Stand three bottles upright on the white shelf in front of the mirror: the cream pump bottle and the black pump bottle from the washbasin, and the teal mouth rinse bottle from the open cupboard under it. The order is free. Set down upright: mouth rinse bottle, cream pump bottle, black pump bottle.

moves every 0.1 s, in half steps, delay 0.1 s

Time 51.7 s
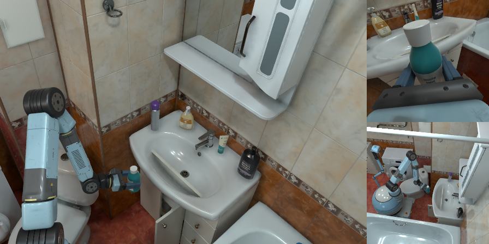C544 R470820483590528534535500406063e385701474

R502386530502498500500e502396398
R505386535502496500500e506404396
R507388535500494500500
R511390539500490498500
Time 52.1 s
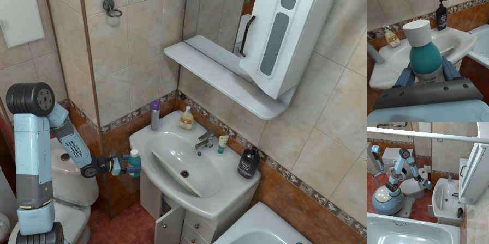C544 R471797489589528535537500407063e385678452

R513390541500488498500
R517392545500488498500
R517392545500486500500
R520394548502484500500
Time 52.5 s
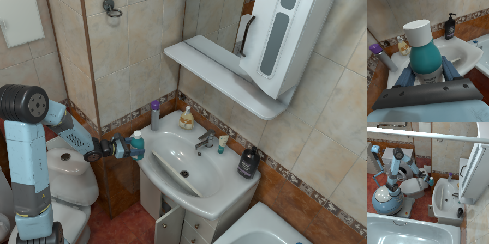C544 R473775498586528542544500410063e390663431

R522394548502482500500e520466419
R520396552500482500500
R520394550500482498500
R522394550500482498500
